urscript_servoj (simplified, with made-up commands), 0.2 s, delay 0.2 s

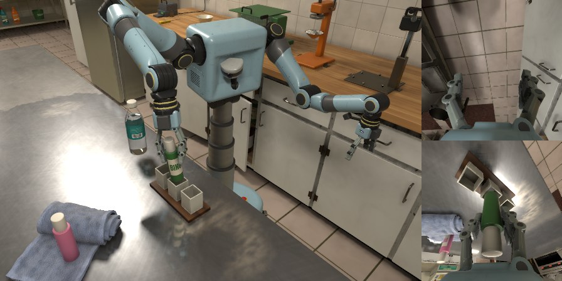R joints -17 132 96 124 -52 46, 497 -510 1095, 25 -5 -97, 60 79 12, 38. L joints 53 0 63 0 -115 0, 614 241 897, -2 0 -100, 0 100 0, 104. Torso joints 420. Camera 1167 -807 1642, -70 45 -55, 53 85 1
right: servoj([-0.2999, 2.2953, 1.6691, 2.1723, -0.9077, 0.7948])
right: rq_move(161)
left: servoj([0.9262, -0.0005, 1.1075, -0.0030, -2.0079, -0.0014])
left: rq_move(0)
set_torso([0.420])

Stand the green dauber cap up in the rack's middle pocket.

right: servoj([-0.3169, 2.3023, 1.6722, 2.1747, -0.8884, 0.8005])
right: rq_move(192)
left: servoj([0.9255, -0.0008, 1.1092, -0.0033, -2.0087, -0.0014])
